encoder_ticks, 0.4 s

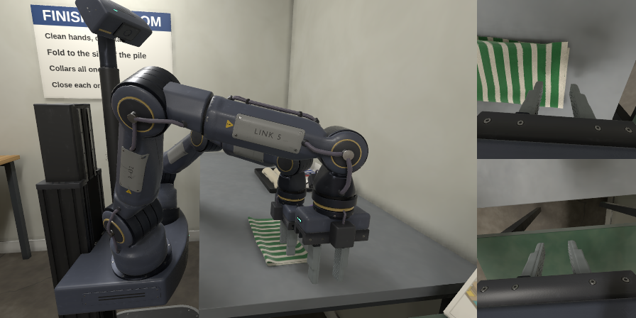R joints 37 19 19 79 -26 78 -105, 442 -453 106, 0 0 -100, 100 0 0, 36. L joints -54 75 -7 34 -7 88 53, 442 -261 47, 0 3 -100, 0 -100 -3, 41. Torso joints 369. Base. Camera 228 -818 401, 15 96 -22, 99 -15 1
2473,2260,2269,2947,1756,2930,853,36,1431,2905,1968,2436,1973,3048,2648,41,369,0,0,2048

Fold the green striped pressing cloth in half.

2473,2260,2269,2947,1756,2930,854,36,1431,2912,1968,2448,1973,3030,2649,41,369,0,0,2048
